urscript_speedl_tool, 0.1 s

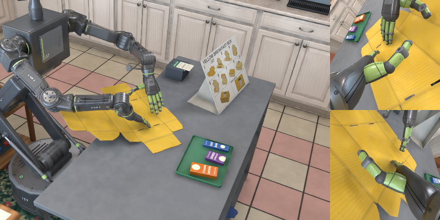R -77 1116 1367, -12 98 -15, 66 19 73, 91, tips 116 43 47, 27 144 96, 11 154 100, -18 145 97, -38 123 85. L -10 1084 1590, -13 97 19, -46 -23 86, 91, tips 116 -43 47, 27 -143 97, 5 -154 101, -18 -145 98, -38 -123 85. Base. Camera 1946, 5 58 81, 100 -8 0

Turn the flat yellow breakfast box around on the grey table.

speedl(in_tool([0.000, 0.000, 0.000, 0.00, 0.00, 0.00]), a=5) # right
rq_move(54) # right
set_thumb([0.000, 0.000, 0.000]) # right
set_index([0.000, 0.000, 0.000]) # right
set_middle([-0.044, 0.010, -0.006]) # right
set_ring([0.000, 0.000, 0.000]) # right
set_little([0.000, 0.000, 0.000]) # right
speedl(in_tool([-0.098, -0.196, -0.038, 0.02, 0.03, -0.14]), a=5) # left
rq_move(13) # left
set_thumb([0.000, 0.000, 0.000]) # left
set_index([0.000, 0.000, 0.000]) # left
set_middle([0.000, 0.000, 0.000]) # left
set_ring([0.000, 0.000, 0.000]) # left
set_little([0.000, 0.000, 0.000]) # left
set_base([0.000, 0.000, 0.00])
